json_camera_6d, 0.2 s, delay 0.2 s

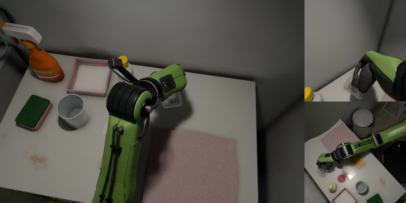R 31 -66 655, -8 -7 99, 92 -38 5, 0, tips 17 39 106, 19 51 108, 7 45 63, -10 43 56. Camera 677, -1 -45 -89
{"arm": {"position": [0.031, -0.066, 0.655], "rotation": [-0.377, -0.921, -0.099, 0.922, -0.383, 0.050], "gripper": 0.000, "thumb": [0.017, 0.039, 0.106], "index": [0.019, 0.051, 0.108], "middle": [0.007, 0.045, 0.063], "ring": [-0.010, 0.043, 0.056]}}

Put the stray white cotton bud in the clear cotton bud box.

{"arm": {"position": [0.052, -0.092, 0.662], "rotation": [-0.226, -0.973, -0.036, 0.955, -0.229, 0.189], "gripper": 0.000, "thumb": [0.018, 0.042, 0.104], "index": [0.020, 0.047, 0.105], "middle": [0.007, 0.045, 0.062], "ring": [-0.010, 0.042, 0.057]}}
